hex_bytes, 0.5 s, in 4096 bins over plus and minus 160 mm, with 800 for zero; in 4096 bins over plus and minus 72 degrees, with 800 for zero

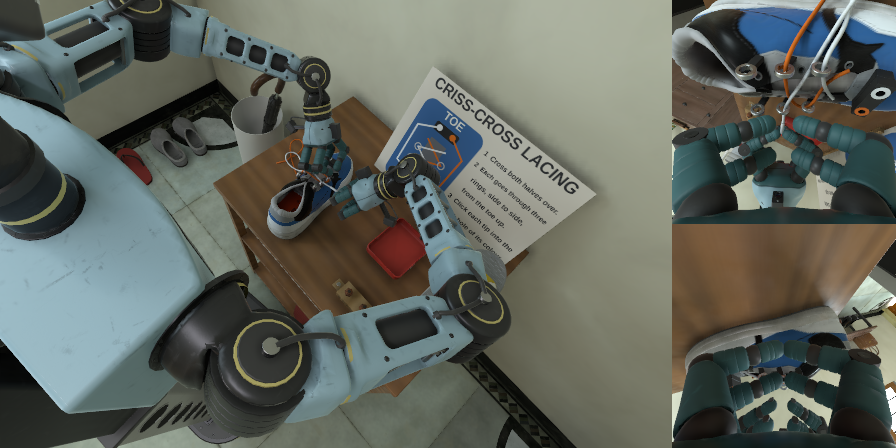R 71 734 408, -61 78 14, -59 -34 -73, 0, tips 19 -7 108, 19 7 108, -19 8 109, -19 -9 109. L 42 696 455, 20 80 -56, 57 37 73, 14, tips 19 15 109, 19 -15 109, -19 -15 109, -19 15 109. Base. Camera 820, 8 90 43, 100 -9 0

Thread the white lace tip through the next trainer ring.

8D680F3D2958A926D1FFF800800800800800800800800800800800800A2173F51C800800800E01800800800800800800800800800800800800800800800
